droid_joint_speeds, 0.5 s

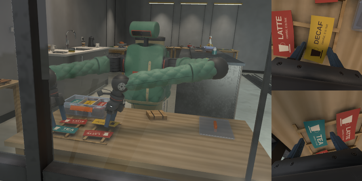R joints 81 44 -73 86 94 -90 133, 891 -252 854, 0 26 -97, -100 3 0, 79. L joints 100 28 -103 97 -75 68 -28, 786 -36 834, -2 -26 -97, -100 7 0, 65. Torso joints 484. Base. Camera 1797 308 1271, -95 -20 -25, -22 97 4

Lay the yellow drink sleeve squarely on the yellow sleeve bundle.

[0.00, 0.00, 0.00, 0.00, 0.00, 0.00, 0.00, 0.29, 0.12, -0.22, 0.16, -0.01, 0.19, 0.39, -0.87, 0.45, -0.002, 0.000, 0.000, 0.000]
